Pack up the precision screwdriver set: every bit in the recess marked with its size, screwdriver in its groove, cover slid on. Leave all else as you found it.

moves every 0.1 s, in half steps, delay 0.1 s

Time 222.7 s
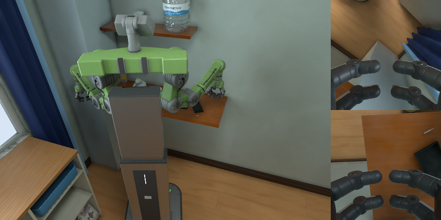C538 R581756611500600500407500538008t518488630i518512630m482512631r482489631e528721562 L339758621500600501405500470014t518515631i518486630m482486630r482515630e388724568

B499501458
B499501446
B499501439
B500500436
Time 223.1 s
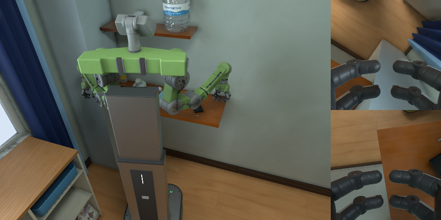C538 R588756599500600500411500546008t518488630i518512630m482512631r482489631e532721553 L348759631500600501402500479014t518515631i518486630m482486630r482515630e393724575

R501500497 B500500440
B499501449
B499501463
B500500480
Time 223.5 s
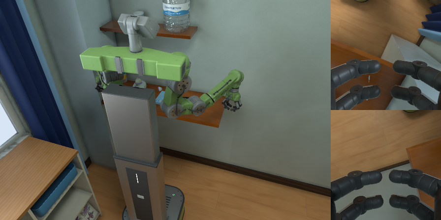C538 R600756573500600500422500562008t518488630i518512630m482512631r482489631e536721539 L370758649500600501400500498014t518515631i518486630m482486630r482515630e403724585

hold
hold
hold
hold
